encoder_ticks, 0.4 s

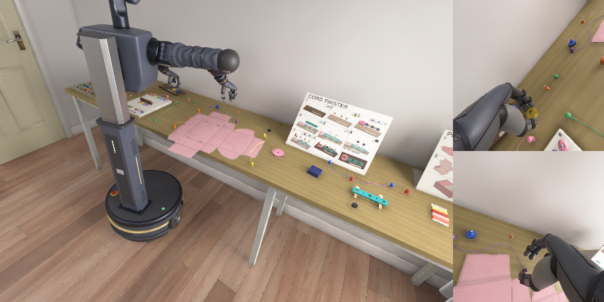R joints 65 108 -91 137 36 -61 89, 337 -465 147, 0 0 -100, 78 -63 0, 34, tips 15 22 124, 24 71 126, 7 71 125, -10 40 66, -21 39 59. L joints 57 24 -80 112 32 -72 52, 460 -33 96, 0 0 -100, -82 57 0, 18, tips 15 -30 124, 24 -63 125, 6 -63 125, -10 -41 59, -21 -40 54. Torso joints 730. Base. Camera -963 -806 723, 79 19 -59, 29 -95 8
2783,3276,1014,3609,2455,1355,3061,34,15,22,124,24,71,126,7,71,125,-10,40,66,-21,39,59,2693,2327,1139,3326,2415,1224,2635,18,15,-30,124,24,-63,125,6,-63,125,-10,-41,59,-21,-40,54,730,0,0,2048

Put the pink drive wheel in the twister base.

2739,3459,980,3493,2533,1612,2906,34,16,23,124,24,71,125,7,72,125,-10,40,66,-21,39,59,2714,2361,1170,3275,2460,1259,2588,3,15,-35,123,24,-61,125,6,-61,124,-10,-41,59,-21,-40,54,730,0,0,2048
